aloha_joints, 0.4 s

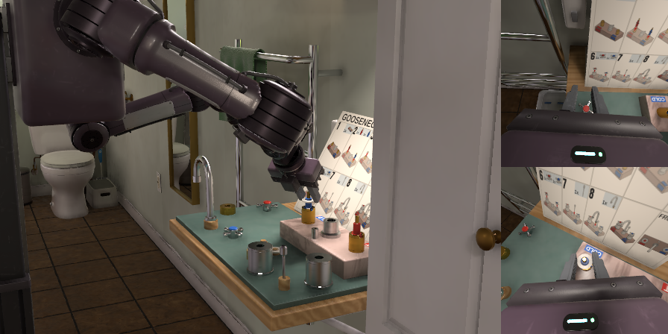R joints 56 32 -82 93 -30 -37 -94, 569 7 117, 55 36 -75, 54 -84 0, 29. L joints 9 24 -3 102 -42 -59 -128, 602 259 169, 66 -3 -75, -5 -100 0, 25. Torso joints 881. Base. Camera -127 -1214 522, 40 89 -23, 91 -41 -1
[0.160, 0.425, -0.049, 1.785, -0.739, -1.027, -2.238, 0.23, 0.972, 0.556, -1.439, 1.626, -0.529, -0.642, -1.647, 0.26, 0.881, 0.000, 0.000, 0.000]

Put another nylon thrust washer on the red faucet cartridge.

[0.160, 0.425, -0.049, 1.785, -0.739, -1.027, -2.238, 0.23, 0.962, 0.551, -1.455, 1.606, -0.495, -0.634, -1.668, 0.17, 0.881, 0.000, 0.000, 0.000]
